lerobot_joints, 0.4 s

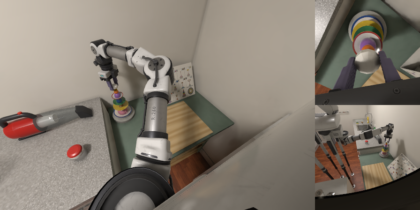R joints 40 112 -100 71 114 -89 163, 851 -40 284, 0 0 -100, 73 -69 0, 42. Torso joints 672. Base. Head -27 46. Camera 241 -36 684, 61 -31 -72, -46 -89 0
{"j1.pos": 39.7, "j2.pos": 112.0, "j3.pos": -99.6, "j4.pos": 71.0, "j5.pos": 114.0, "j6.pos": -88.6, "j7.pos": 162.6, "grip.pos": 38, "t1.pos": 671.7, "forward.pos": 0.0, "left.pos": 0.0, "turn_left.pos": 0.0, "pan.pos": -27.1, "tilt.pos": 46.4}

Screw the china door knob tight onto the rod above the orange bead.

{"j1.pos": 39.7, "j2.pos": 112.0, "j3.pos": -99.4, "j4.pos": 70.8, "j5.pos": 113.8, "j6.pos": -88.8, "j7.pos": 161.2, "grip.pos": 52, "t1.pos": 671.7, "forward.pos": -0.1, "left.pos": 0.2, "turn_left.pos": 0.0, "pan.pos": -27.0, "tilt.pos": 46.4}
